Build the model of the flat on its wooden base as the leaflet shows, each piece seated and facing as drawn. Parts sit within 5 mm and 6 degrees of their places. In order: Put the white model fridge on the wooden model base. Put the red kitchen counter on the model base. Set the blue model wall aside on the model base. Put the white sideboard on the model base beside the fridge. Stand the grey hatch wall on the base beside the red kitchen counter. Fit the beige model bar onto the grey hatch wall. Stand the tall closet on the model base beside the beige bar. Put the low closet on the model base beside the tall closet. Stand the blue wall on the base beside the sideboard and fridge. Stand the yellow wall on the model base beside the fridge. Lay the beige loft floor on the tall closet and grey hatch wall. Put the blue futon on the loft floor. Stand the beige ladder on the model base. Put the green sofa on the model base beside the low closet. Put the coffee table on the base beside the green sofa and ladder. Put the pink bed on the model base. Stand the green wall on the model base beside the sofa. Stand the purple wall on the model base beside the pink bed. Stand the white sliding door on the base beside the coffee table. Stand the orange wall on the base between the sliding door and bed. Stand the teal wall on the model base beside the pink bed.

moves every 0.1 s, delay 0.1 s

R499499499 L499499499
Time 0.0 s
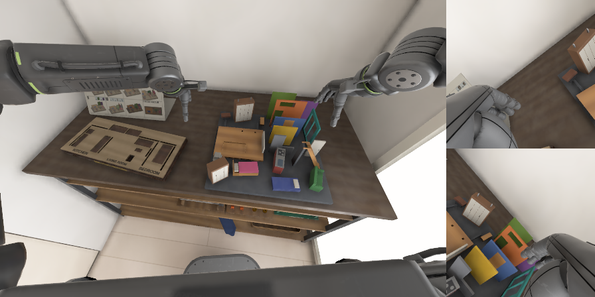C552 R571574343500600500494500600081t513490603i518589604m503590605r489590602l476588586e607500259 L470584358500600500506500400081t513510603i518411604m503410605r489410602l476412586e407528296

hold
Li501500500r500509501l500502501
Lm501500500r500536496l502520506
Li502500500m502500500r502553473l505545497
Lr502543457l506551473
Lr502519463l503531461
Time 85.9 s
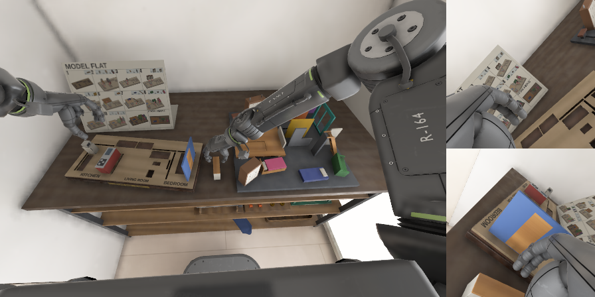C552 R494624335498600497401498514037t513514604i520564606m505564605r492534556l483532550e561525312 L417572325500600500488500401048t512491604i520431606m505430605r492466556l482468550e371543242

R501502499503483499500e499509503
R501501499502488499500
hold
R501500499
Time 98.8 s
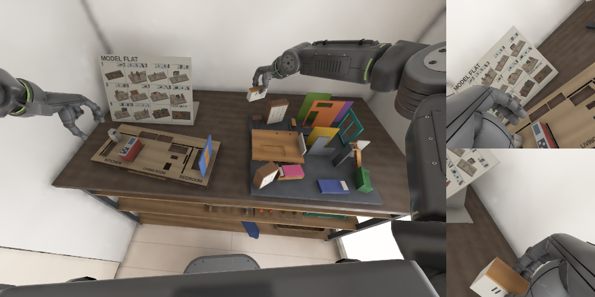C552 R534591398489599512460485590020t513522604i520554606m506555605r491535547l482535543e581533310 L417572325500600500488500401048t512491604i520431606m505430605r492466556l482468550e370543238

B500500572
B500500577
B500500581
B500500583
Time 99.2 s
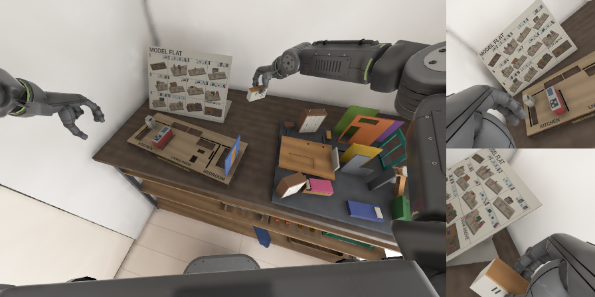C552 R535591398489599512460485590020t513522604i520554606m506555605r491535547l482535543e580533311 L417572325500600500488500401048t512491604i520431606m505430605r492466556l482468550e370543237

B500500583
B500501583
B500501582
B500500580
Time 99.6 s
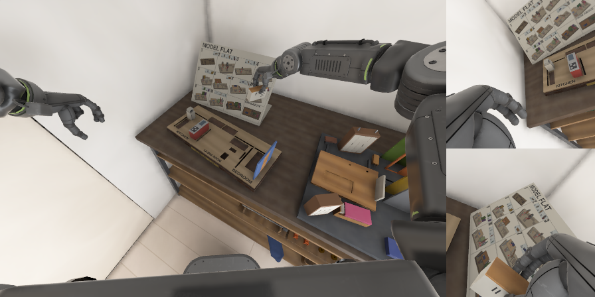C552 R535591398489599512460485590020t513522604i520554606m506555605r491535547l482535543e583533308 L417572325500600500488500401048t512491604i520431606m505430605r492466556l482468550e371543241

B500500577
B500500572
B500500566
B500500560
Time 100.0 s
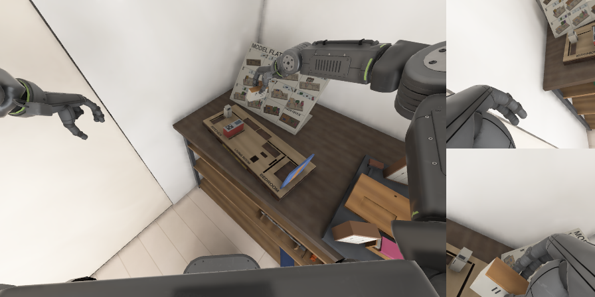C552 R535591398489599512460485590020t513522604i520554606m506555605r491535547l482535543e583533308 L417572325500600500488500401048t512491604i520431606m505430605r492466556l482468550e371543241

B500500553
B500500544
B500500535
B500500527
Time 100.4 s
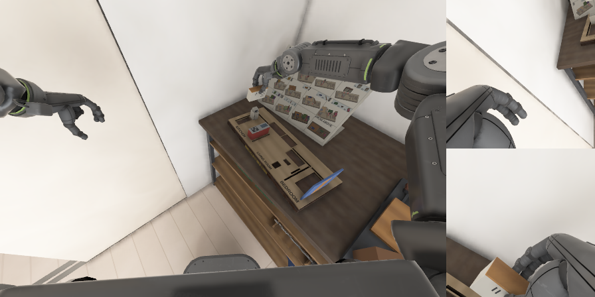C552 R535591399489599512460485590020t513522604i520554606m506555605r491535547l482535543e583533308 L417572325500600500488500401048t512491604i520431606m505430605r492466556l482468550e371543242

B500500518
hold
hold
hold
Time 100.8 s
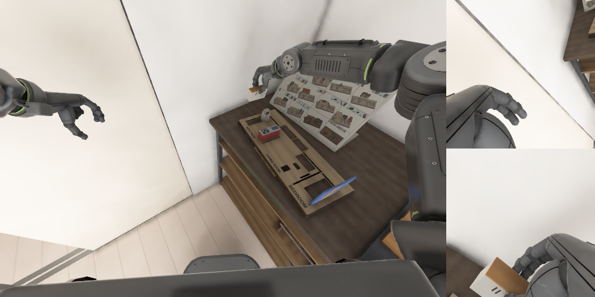C552 R535591399489599512460485590020t513522604i520554606m506555605r491535547l482535543e583533308 L417572325500600500488500401048t512491604i520431606m505430605r492466556l482468550e371543242

R503513499 B500500500
R504527499500501501500
R507544499499502502500e502531505
R508554499e500536506
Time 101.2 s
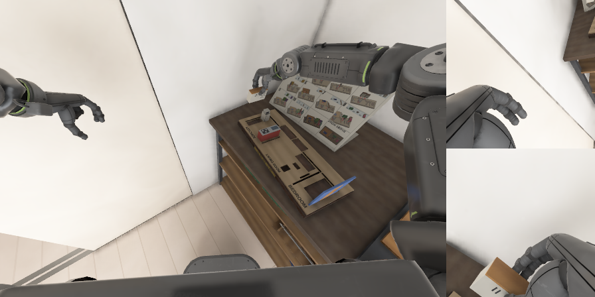C552 R535594399489599512460485590020t513522604i520554606m506555605r491535547l482535543e583535309 L417572325500600500488500401048t512491604i520431606m505430605r492466556l482468550e371543242

R509559499499502502500
R509558499499502502500
R507551499
R505541498500502501500
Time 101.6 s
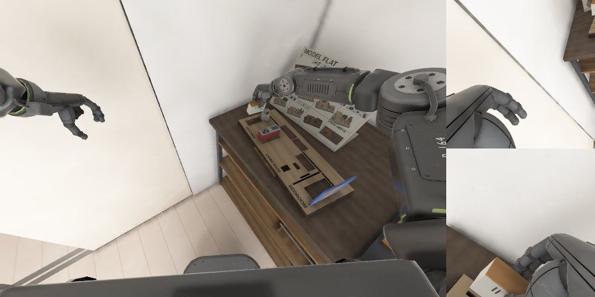C552 R537614399487599510463485592020t513522604i520554606m506555605r491535547l482535543e583548310 L417572325500600500488500401048t512491604i520431606m505430605r492466556l482468550e371543241

R503527498
hold
hold
hold
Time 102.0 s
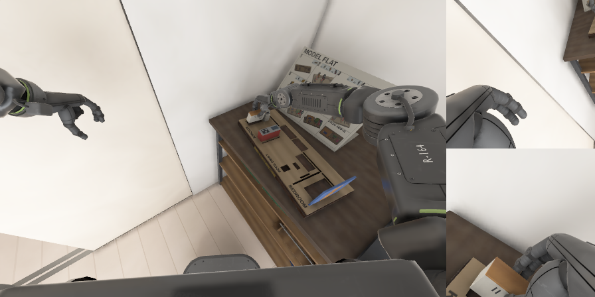C552 R538622399486598510464485592020t513522604i520554606m506555605r491535547l482535543e582552311 L417572325500600500488500401048t512491604i520431606m505430605r492466556l482468550e371543241

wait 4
R499498499
hold
hold
hold
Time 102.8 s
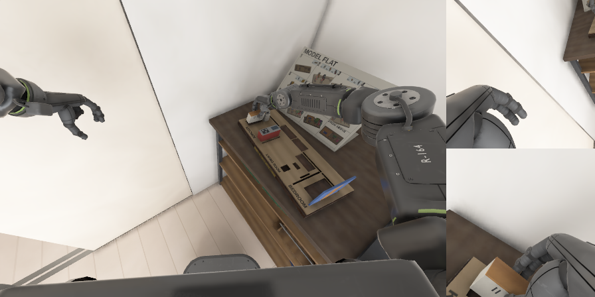C552 R538622399486598511464485592020t513522604i520554606m506555605r491535547l482535543e582553311 L417572325500600500488500401048t512491604i520431606m505430605r492466556l482468550e371543242

hold
R501501499
R502503499501499500500
R502506499
R501507498
R501507498500500500500
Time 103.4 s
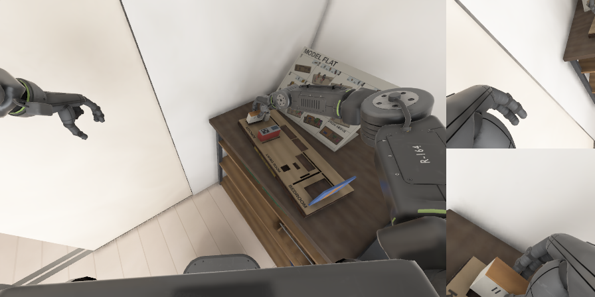C552 R538623399486598511464484592020t513522604i520554606m506555605r491535547l482535543e582554311 L417572325500600500488500401048t512491604i520431606m505430605r492466556l482468550e371543242

R500505498
R502504498499500499500
R503503499497500498500
R500504502493500493500
